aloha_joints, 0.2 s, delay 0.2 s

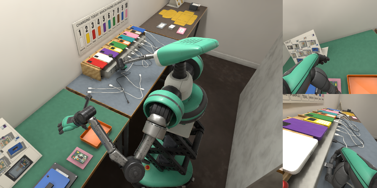R joints 75 39 -81 84 31 -96 148, 624 -281 32, 45 -2 -89, -5 -100 -1, 4, tips 17 33 106, 18 60 108, 7 45 62, -10 42 56, -22 42 51. L joints 6 54 33 124 53 -96 36, 435 428 203, 7 -16 -98, -91 -42 0, 96, tips 15 12 123, 21 -106 124, 4 -106 125, -13 -107 122, -28 -104 102. Torso joints 228. Base. Camera -66 763 1014, 27 -64 -72, -89 -45 6
[0.096, 0.937, 0.571, 2.169, 0.929, -1.675, 0.634, 1.00, 0.015, 0.012, 0.123, 0.021, -0.106, 0.124, 0.004, -0.106, 0.125, -0.013, -0.107, 0.122, -0.028, -0.104, 0.102, 1.316, 0.675, -1.421, 1.460, 0.540, -1.675, 2.575, 0.04, 0.017, 0.033, 0.106, 0.018, 0.060, 0.108, 0.007, 0.045, 0.062, -0.010, 0.042, 0.056, -0.022, 0.042, 0.051, 0.228, 0.000, 0.000, 0.000]

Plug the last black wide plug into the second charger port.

[0.098, 0.939, 0.566, 2.167, 0.929, -1.674, 0.635, 1.00, 0.015, 0.012, 0.123, 0.021, -0.106, 0.124, 0.004, -0.106, 0.125, -0.013, -0.107, 0.122, -0.028, -0.104, 0.102, 1.319, 0.631, -1.411, 1.398, 0.545, -1.702, 2.595, 0.00, 0.020, 0.051, 0.096, 0.021, 0.043, 0.097, 0.007, 0.045, 0.062, -0.011, 0.043, 0.056, -0.021, 0.042, 0.051, 0.228, 0.000, 0.000, 0.000]
